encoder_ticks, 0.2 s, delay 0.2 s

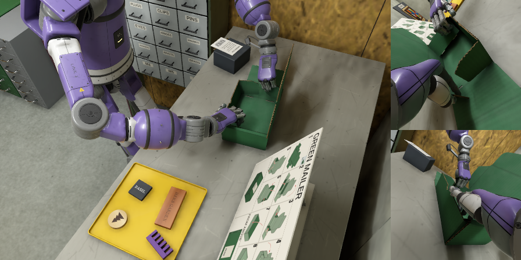R joints 70 39 -82 81 120 -29 -68, 500 -39 36, 12 33 -94, 28 90 35, 0, tips 64 96 80, 23 78 104, 5 82 110, -13 76 105. L joints 89 48 -102 77 113 -31 -72, 552 208 35, 29 10 -95, -22 97 3, 0, tips 3 -42 122, 18 -46 122, 7 -45 63, -10 -43 56. Torso joints 505. Base. Camera 799 -704 914, -35 53 -77, 87 50 -5
2850,2494,1117,2967,3410,1715,1273,0,64,96,80,23,78,104,5,82,110,-13,76,105,3060,2590,885,2919,3331,1699,1227,0,3,-42,122,18,-46,122,7,-45,63,-10,-43,56,505,0,0,2048

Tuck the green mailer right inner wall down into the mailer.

2800,2505,1145,2977,3413,1737,1228,0,65,96,80,23,81,105,5,84,111,-13,78,106,3057,2580,877,2908,3323,1701,1231,0,19,-76,104,23,-20,104,7,-45,63,-10,-43,56,504,0,0,2048
